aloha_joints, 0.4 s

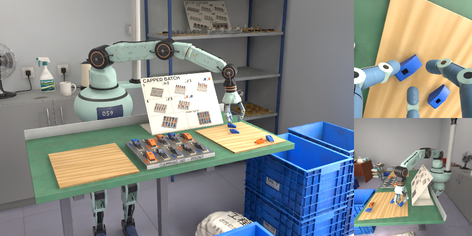R joints -50 73 38 -4 60 57, 459 558 53, 6 8 -99, 99 -11 5, 41, tips 0 -28 146, 25 14 147, -25 14 146. Torso joints 311. Base. Camera 1967 -435 603, -87 39 -29, 41 91 -1
[-0.864, 1.278, 0.657, -0.069, 1.043, 1.001, 0.29, 0.000, -0.028, 0.146, 0.025, 0.014, 0.147, -0.025, 0.014, 0.146, 0.311, 0.000, 0.000, 0.000]

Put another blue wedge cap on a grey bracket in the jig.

[-0.863, 1.293, 0.659, -0.068, 1.022, 1.000, 0.29, 0.000, -0.028, 0.146, 0.025, 0.014, 0.147, -0.025, 0.014, 0.146, 0.311, 0.000, 0.000, 0.000]
